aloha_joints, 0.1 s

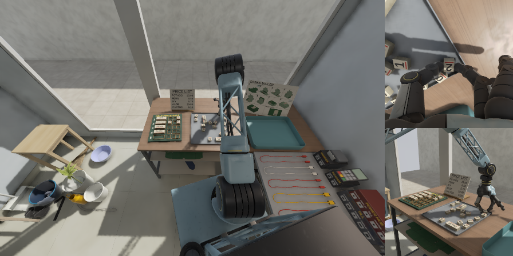R joints 15 58 -16 83 20 40 14, 766 -337 36, 2 -3 -100, 60 -80 4, 23, tips 0 -24 176, 30 115 165, 0 22 178, -30 115 165. Torso joints 563. Camera 13 181 908, 60 -18 -78, -29 -96 0
[0.256, 1.019, -0.287, 1.444, 0.355, 0.696, 0.244, 0.15, 0.000, -0.024, 0.176, 0.030, 0.115, 0.165, 0.000, 0.022, 0.178, -0.030, 0.115, 0.165, 0.563]

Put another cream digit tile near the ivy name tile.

[0.250, 0.991, -0.291, 1.454, 0.346, 0.713, 0.243, 0.05, 0.000, -0.021, 0.175, 0.030, 0.114, 0.165, 0.000, 0.019, 0.177, -0.030, 0.114, 0.166, 0.563]
